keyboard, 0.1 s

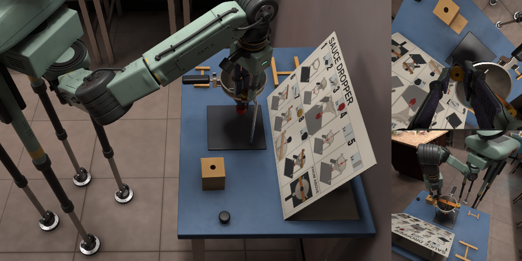R 105 736 690, 0 100 0, -64 0 77, 23. Base. Camera 1859, -2 79 61, 100 3 0

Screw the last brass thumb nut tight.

> e12 x6
